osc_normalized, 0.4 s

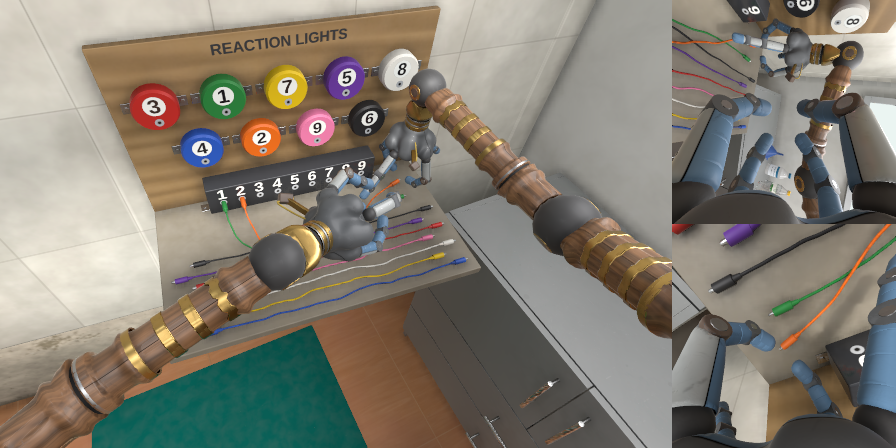R 886 -295 44, 6 3 -100, 93 36 7, 38, tips 0 -29 162, 143 0 160, 0 29 163, -146 0 157. L 650 -91 237, 50 -79 -34, 72 17 67, 55, tips 0 38 179, 37 0 179, 0 -37 179, -37 0 178. Base. Camera 169 184 821, 60 -24 -77, -33 -94 4

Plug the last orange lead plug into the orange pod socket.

[0.057, -0.009, -0.107, -0.009, -0.006, -0.014, 0.76, 0.000, 0.048, 0.000, 0.000, 0.000, 0.000, 0.000, -0.051, 0.000, 0.000, 0.000, 0.000, 0.000, 0.000, 0.000, 0.000, 0.000, 0.000, 0.44, 0.000, 0.000, 0.000, 0.000, 0.000, 0.000, 0.000, 0.000, 0.000, 0.000, 0.000, 0.000, 0.000, 0.000, 0.000]
